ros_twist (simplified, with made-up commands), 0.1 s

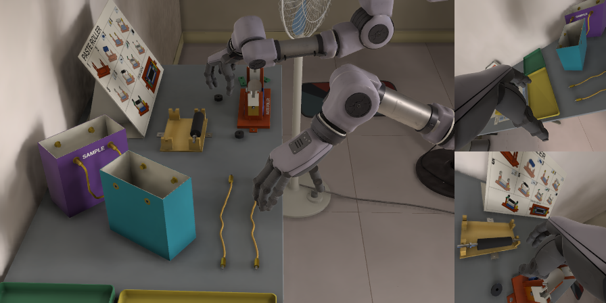R 410 -354 142, 0 -1 -100, 54 -84 0, 48, tips 15 15 125, 23 78 126, 5 78 126, -11 40 66, -27 38 59. L 400 321 287, 0 0 -100, -100 0 0, 96, tips 15 12 123, 26 -105 124, 5 -106 125, -16 -106 122, -40 -102 103. Base. Camera 672 1234 1041, -14 -81 -57, -98 19 -3

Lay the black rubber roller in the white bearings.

right_twist: {linear: {x: 0.072, y: 0.010, z: -0.033}, angular: {x: -0.01, y: 0.02, z: 0.72}}
right_gripper: {position: 0.048}
right_thumb: {thumb_x: 0.000, thumb_y: 0.000, thumb_z: 0.000}
right_index: {index_x: 0.000, index_y: 0.000, index_z: 0.000}
right_middle: {middle_x: 0.000, middle_y: 0.000, middle_z: 0.000}
right_ring: {ring_x: 0.000, ring_y: 0.000, ring_z: 0.000}
right_little: {little_x: 0.000, little_y: 0.000, little_z: 0.000}
left_twist: {linear: {x: 0.000, y: 0.000, z: 0.000}, angular: {x: 0.00, y: 0.00, z: 0.00}}
left_gripper: {position: 0.096}
left_thumb: {thumb_x: 0.000, thumb_y: 0.000, thumb_z: 0.000}
left_index: {index_x: 0.000, index_y: 0.000, index_z: 0.000}
left_middle: {middle_x: 0.000, middle_y: 0.000, middle_z: 0.000}
left_ring: {ring_x: 0.000, ring_y: 0.000, ring_z: 0.000}
left_little: {little_x: 0.000, little_y: 0.000, little_z: 0.000}
cmd_vel: {linear: {x: 0.000, y: 0.000}, angular: {z: 0.00}}
